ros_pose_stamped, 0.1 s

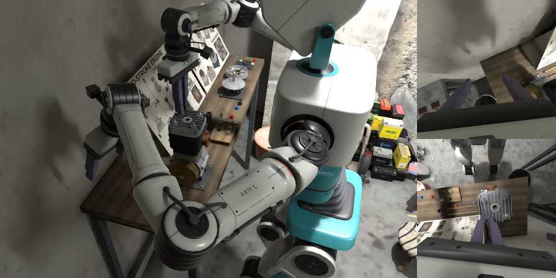R 425 50 254, 1 0 -100, 17 99 0, 12. L 508 318 230, 42 -7 -91, -18 -98 0, 93. Base. Camera 34 773 824, 29 -70 -65, -92 -39 0
right_pose: {position: {x: 0.4254, y: 0.0505, z: 0.2540}, orientation: {x: 0.083, y: 0.997, z: -0.002, w: 0.003}}
right_gripper: {position: 0.0120}
left_pose: {position: {x: 0.5085, y: 0.3178, z: 0.2299}, orientation: {x: 0.973, y: -0.086, z: 0.215, w: 0.019}}
left_gripper: {position: 0.0928}
base: {forward: 0.0000, left: 0.0000, turn_left: 0.000}

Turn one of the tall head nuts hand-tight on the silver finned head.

right_pose: {position: {x: 0.4254, y: 0.0504, z: 0.2541}, orientation: {x: 0.315, y: 0.949, z: 0.000, w: 0.004}}
right_gripper: {position: 0.0000}
left_pose: {position: {x: 0.5084, y: 0.3177, z: 0.2299}, orientation: {x: 0.973, y: -0.086, z: 0.215, w: 0.019}}
base: {forward: -0.0001, left: 0.0000, turn_left: 0.000}
